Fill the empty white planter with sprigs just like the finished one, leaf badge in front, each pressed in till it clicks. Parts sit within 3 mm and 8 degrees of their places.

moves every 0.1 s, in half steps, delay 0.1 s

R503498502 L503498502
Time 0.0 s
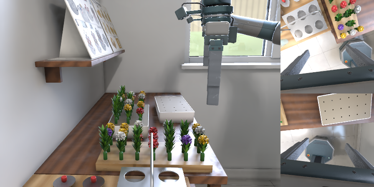C513 R579529519500600500528500596128e618473594 L545536387500600500529500596128e603481326

B501496494
B505487480
B509474462
B512464449
B513459442
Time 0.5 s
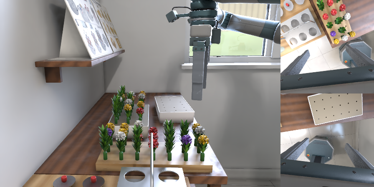C513 R583529535500600501536499593128e626473605 L539537406500600501536499593128e595481337

L505494504 B513461443
B510468453
B506479469
hold
hold
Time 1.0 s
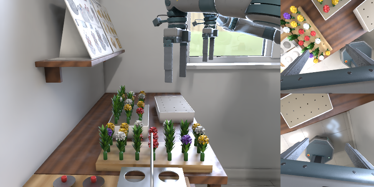C513 R598529573500600499551501586128e652473635 L533535453500600499551501586128e574481377

R497498490
hold
hold
hold
hold
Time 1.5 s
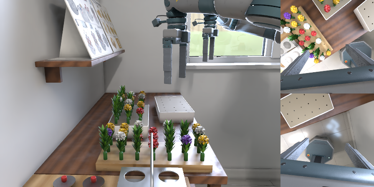C513 R597529571500600500551500586128e653473634 L532536451500600500551500586128e574481377

hold
hold
hold
hold
R507498500 L500498500500500500460
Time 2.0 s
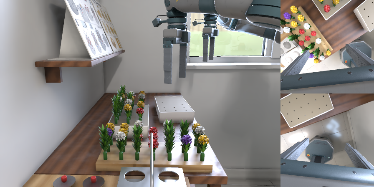C513 R597529571500600500550500586128e653473634 L532536450500600500551500586128e574481377

R529498487 L483502490500500500460
R554496470 L462508477500498503460
R580496455 L439514465501496506460
R595494448 L425518457504494508460
R595496448e510478500 L412520451505492511500
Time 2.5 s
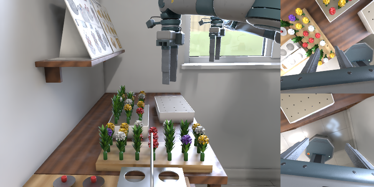C513 R607529565500600500551500586128e654472635 L524538446499600501549500587042e574482377

R583496457500500500500 L405522448505488514500
R554498473 L401522445505486516500
R527498487 L400522444506486519500
L398524443506486519500e501506498
L397524445506486519500
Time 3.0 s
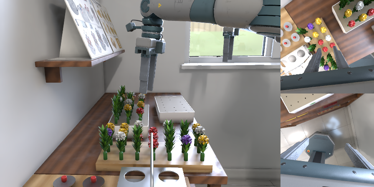C513 R620529558499600501551500586128e656468635 L502543434489599505541500591042e574486376

L397522445506486519500
R504498501 L398520446507488518500
L400524444505490516500
L405530448505492514500
L425546460503494510500
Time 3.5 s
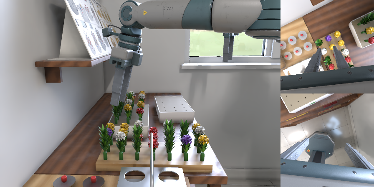C513 R620529558500600500551500586128e656468635 L479550422477597508533500594042e572487378

L450556473
L475542487
hold
hold
L504496501
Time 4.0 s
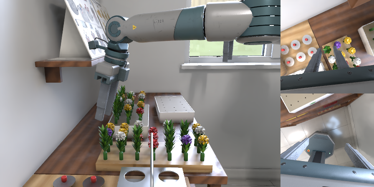C513 R620529558500600500551500586128e656468635 L470558417474596509531500595042e568490382

hold
hold
L502498501
hold
R504498501
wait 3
L503538500e495506506
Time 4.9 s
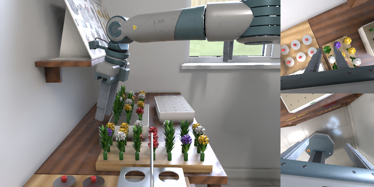C513 R620528558500600500551500586128e656468635 L470558417474596509531500595042e568490382

L501576498e493514510
L502582497e490522510
L501556498499498502500
L503524500
L504506501
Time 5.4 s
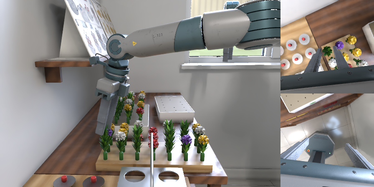C513 R620528558500600500551500586128e656468635 L470571417474596508531500595042e568493383

L504498501500500500500
L504498501500500500480
hold
hold
hold
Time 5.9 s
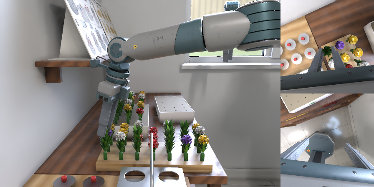C513 R620528558500600500551500586128e656468635 L470572417473596508530500595028e568493382

hold
hold
L502470501
L502442501
L502408501
L504390501
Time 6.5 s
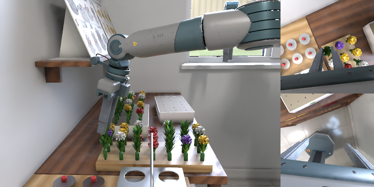C513 R620529558500600500551500586128e656468635 L470568417473596508530500595025e568492382

R504498501 L507376508e500460507
L509370519e498454513
L519380546
L529400576498502499500
L539430603500504500500
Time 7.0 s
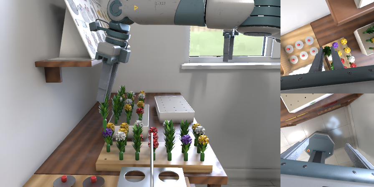C513 R620528558500600500551500586128e656468635 L471543420473596508530500595025e569484382

L544458619500506500500
L548478627501508498500e480480535
L551490631501510498500e479476539
L551496631501510498500
L551498631500512500500
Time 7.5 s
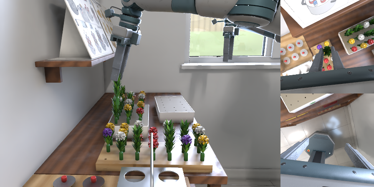C513 R620528558500600500551500586128e656468635 L480533445474596509534501594025e566479388

L549498630500512500500
L549496630503512500500e471482560
L548496631503512500500e472478566
L551496631501514498500
L551496631500514500500
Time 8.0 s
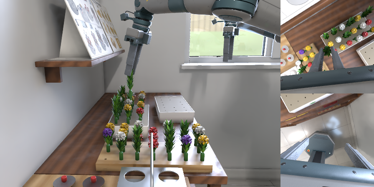C513 R620528558500600500550500586128e656468635 L490533474475596511542500591025e560474399

L551498631500514500500
L549496630502514501500e474480587
L549496630500514500500
L549496630500514500500
L549498630500514500500
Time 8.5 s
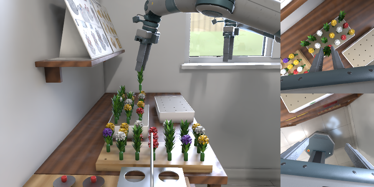C513 R620528558500600500551500586128e656468635 L501533503476596514552501586025e554470417

L549498630503514500500e485488603
L549496630503514500500
L549496630502514501500
L551496631502514501500
L549498630502512501500e501496617
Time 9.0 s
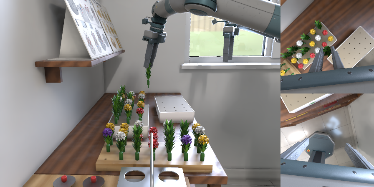C513 R620528558500600500551500586128e655468635 L511533532478596516561500579025e551467440

L549496630500510500500e509496620
L548498627500510500500e514498624
L550498628502510501500e518504622
L548506627502510501500e522512623
L547518626502508501500e526522623
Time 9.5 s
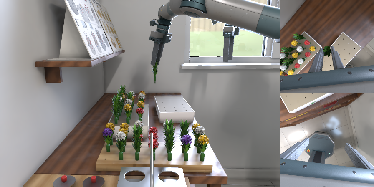C513 R620528559500600500551500586128e655468635 L521533561480596518567500574025e553466466

L543544613e526536613
L536570596e522548598
L524590565e512558568
L514594535e503558540
L506582512e497550518
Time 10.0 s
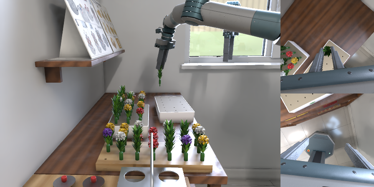C513 R620528559500600500551500586128e655468635 L530544586480596518570501572025e558473489

L503562500
L502534497
hold
hold
hold
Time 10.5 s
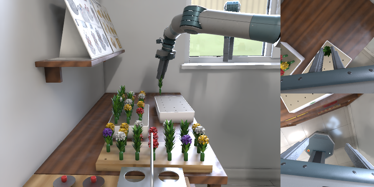C513 R620528559500600500550500586128e656468635 L530557587480596519570500572025e557480491

hold
hold
L501498496
L502496494
hold
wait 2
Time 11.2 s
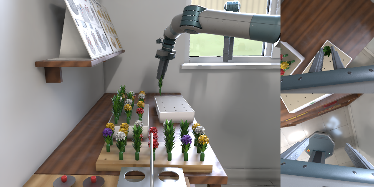C513 R620528559500600500551500586128e656468635 L530557587480596519570500572025e557480490

hold
L503500500
L504504498
L504510498
L504512498
L502512497
L502512497
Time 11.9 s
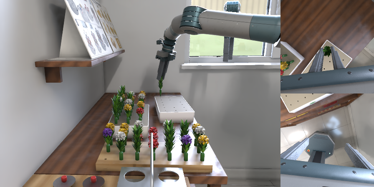C513 R620528559500600500551500586128e656468635 L531559587480596519570500572025e557481490

L501512498
L501512498
L501510498
L501512498
L502512497
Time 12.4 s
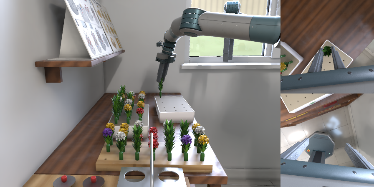C513 R620528559500600500551500586128e656468635 L531562587480596519570500572028e557483490

L502512497
L502512497
L501512498
L501512498500502500490
L501514498
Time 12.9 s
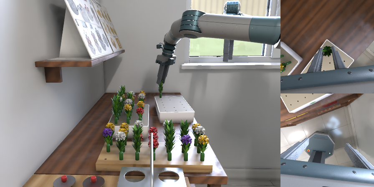C513 R620528559500600500551500586128e656468635 L531564587480596519570500572030e556484490

L501520498
L501524498
L501528498
L501532498
L501536498
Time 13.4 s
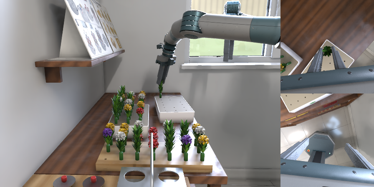C513 R620528558500600500550500586128e655468635 L531565587480596520570500571030e556485490

L500500500
L501500498498500499500
L501498498
hold
hold
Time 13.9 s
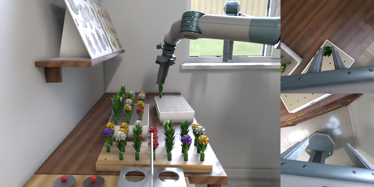C513 R620529559500600500551500586128e656468635 L531565587480596520570500571030e556485490

hold
L503498500498500499511
L503496500
L503494500
L502488497
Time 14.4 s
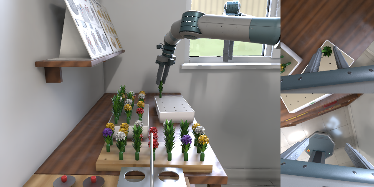C513 R620528559500600500551500586128e656468635 L531565587480596520570500571041e556485490

L502470497
L500450493
L496436475
L492434450e489460455
L485454415e477468423
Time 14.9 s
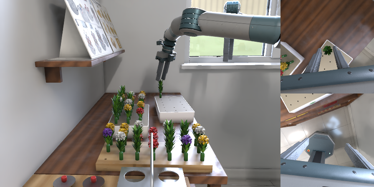C513 R620528559500600500550500586128e656468635 L531558586480596519570500571041e556482489

L480476389e470480399
L474494372e469492383
L474500370e474496380
L476502371e481498377
L476502371498502499500
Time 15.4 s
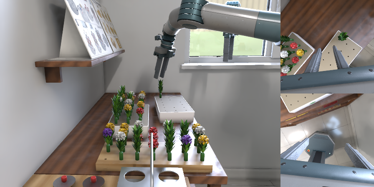C513 R620528558500600500550500586128e656468635 L526552563480596520570500571041e550476465

L477502369
L477502369498502499500
L477502369e504510382
L476502371e510510384
L476500371e515512387
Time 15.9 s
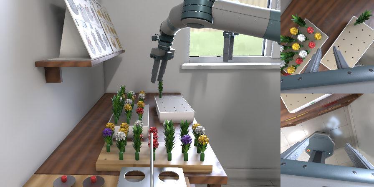C513 R620528558500600500551500586128e656468635 L520553534480596520571500570041e549477437

L476500374500502500500e520514391
L477500372e526512393
L477502372
L477500372498502499500
L477500372
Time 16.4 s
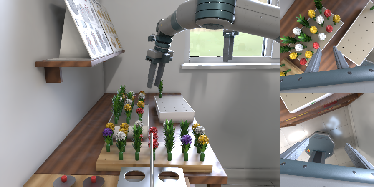C513 R620528558500600500551500586128e656468635 L514554505481596520572500570041e554480411

L476500374
L476502374
L476502374499502502500e545516421
L477500372
L477500372
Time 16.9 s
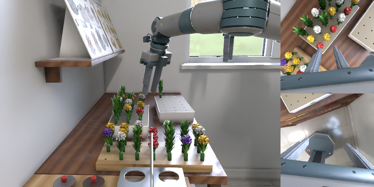C513 R620528558500600500551500586128e656468635 L508554476481596520573500569041e564485389

L477500372
L476502374
L476502374498502499500
L477500372
L477500372
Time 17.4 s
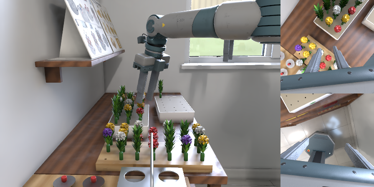C513 R620528558500600500551500586128e656468635 L503555448481596521574500568041e576491373

L477502372
L475508378499500502500
L482528400
L489546430
L494538464
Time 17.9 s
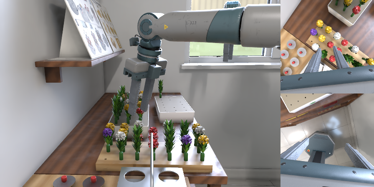C513 R620528558500600500551500586128e656468635 L497557420482596521574500567041e584495365

L498520486
L501502498
hold
hold
hold
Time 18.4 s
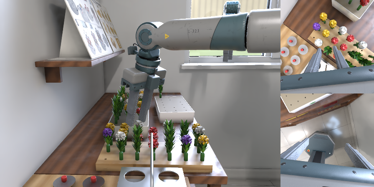C513 R620528558500600500551500586128e656468635 L496563415481596520574500567041e585496364

hold
L505496504
L504496505
hold
L503496502
hold
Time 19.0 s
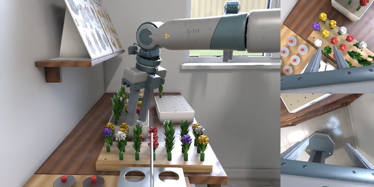C513 R620528558500600500551500586128e656468635 L496563416481596520574500567041e585496364

hold
L503522500
L506546499e496500505
L506554499
L503542500
L503524500
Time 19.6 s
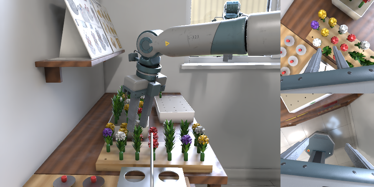C513 R620528558500600500551500586128e656468635 L496569416482596520574500567041e585496364

hold
hold
L504496501500500500482
hold
hold
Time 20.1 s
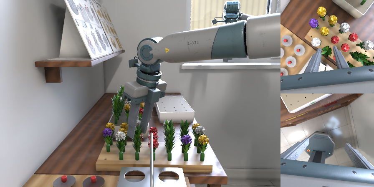C513 R620528558500600500551500586128e656468635 L497572416481596520574500567040e585497364

L502496501
hold
hold
L503496500500500500495
hold
hold
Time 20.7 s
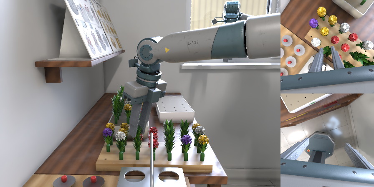C513 R620528558500600500551500586128e656468635 L497572416482596520574500567026e585497364

hold
hold
L503472502
L503442502
L503412502
L505396504
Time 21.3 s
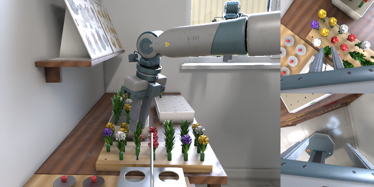C513 R620528558500600500551500586128e656468635 L497566416482596520574500567025e585496364

L506386519
L512386541
L519406573e474470526
L527430599e472468529
L531460617
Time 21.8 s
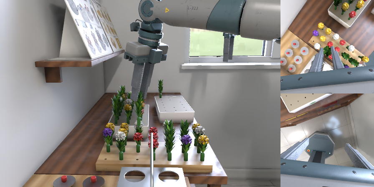C513 R620528558500600500551500586128e656468635 L499544424481596520574500567025e584492366

L532478625
L533494628500498500500
L534500629
L534502629e454474556
L534502629e452474562
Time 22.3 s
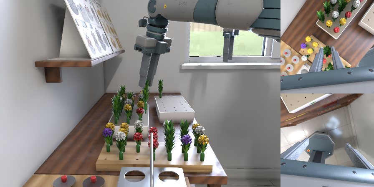C513 R620528558500600500551500586128e656468635 L505541452481596519573501568025e575487374

L534500629503498500500e451468571
L534502629
L534502629
L534502629
L534502629502498501500
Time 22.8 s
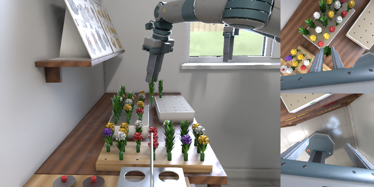C513 R620528558500600500550500586128e656468635 L512542481481596520572500569025e564481390

L534502629e456474601
L534502629
L534500629
L534502629500498500500
L534502629e470484622
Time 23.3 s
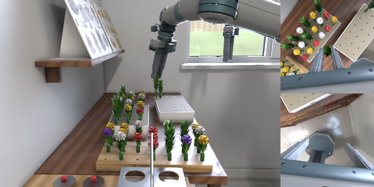C513 R620528558500600500551500586128e656468635 L519543510481596519572500570025e555475412

L534502629e476484624
L534502629e483486621
L534502629e488494625
L533502628502498501500e494496627
L534504626e500502626
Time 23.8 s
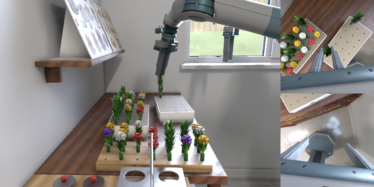C513 R620528558500600500551500586128e655468635 L526544539481596519571500570025e550472439

L533512621e505506622
L526534596
L517558565
L509564531
L505554511
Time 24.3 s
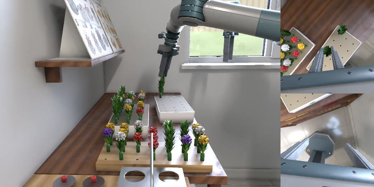C513 R620528559500600500551500586128e655468635 L531551561480596519570501571025e550474462

L503532500
hold
hold
hold
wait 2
L500498497
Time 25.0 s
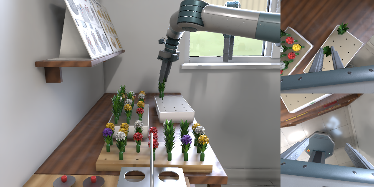C513 R620528559500600500551500586128e656468635 L531557561480596519570500571025e549478464

hold
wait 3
L502502497
L501508496
L502512494
L502512497
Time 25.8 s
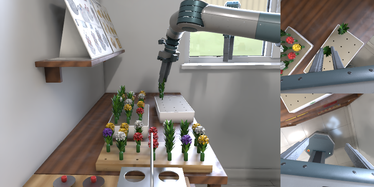C513 R620528559500600500551500586128e655468635 L531558561480596519570500571025e549479464

L502510497
L501512498
L501512498
L503512500e500508507
L503512500e501502506
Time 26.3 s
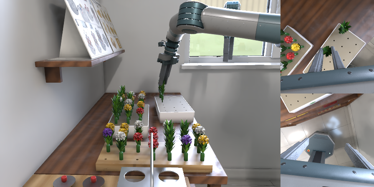C513 R620528558500600500551500586128e655468635 L531561560480596519570500571027e549481463

L503512500e501504506
L501512498500500500504
L501512498
L501512498
L503512500
